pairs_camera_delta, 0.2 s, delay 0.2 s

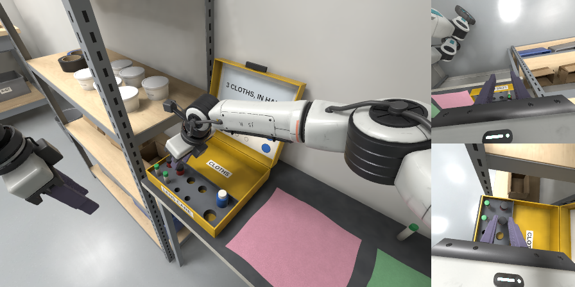R -110 56 645, -34 47 82, 67 -49 56, 30. L -279 121 447, 18 60 78, -74 -44 51, 43. Base. Head 3 41. Camera 550, 0 -75 -66

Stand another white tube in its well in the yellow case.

R: position x=+63 y=-11 z=-35 rotation rx=-0.3 ry=+4.6 rz=+4.0 | L: position x=+0 y=+0 z=+0 | base forward=+0 left=+0 turn_left=+0.0 | head pan=-0.1 tilt=+0.0
